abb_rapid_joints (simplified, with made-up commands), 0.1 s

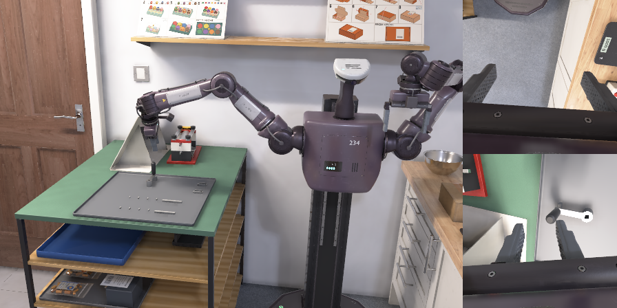R joints 4 135 -89 66 -58 58 121, -72 -759 175, -37 3 -93, 92 13 -36, 40. L joints 8 147 28 111 82 114 -63, 259 164 384, 0 0 -100, 0 100 0, 110. Torso joints 630. Base. Camera 1739 -235 779, -94 -10 -33, -11 99 2
T_ROB_R: MoveAbsJ [4.2,135.2,-89.2,65.5,-57.8,58.3,120.5], v10, fine, tool0;
T_ROB_R: g_MoveTo 40.2;
T_ROB_L: MoveAbsJ [8.5,147.2,27.8,111.0,82.1,114.1,-63.2], v10, fine, tool0;
T_ROB_L: g_MoveTo 110.0;
Set_torso [630.3];
Set_base [0.0,0.0,0.0];

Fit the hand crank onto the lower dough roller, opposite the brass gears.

T_ROB_R: MoveAbsJ [-6.6,132.7,-83.9,67.8,-53.1,57.1,108.8], v500, fine, tool0;
T_ROB_L: MoveAbsJ [8.5,147.1,27.8,111.0,82.0,114.1,-63.2], v10, fine, tool0;
Set_base [-0.2,-0.1,0.0];
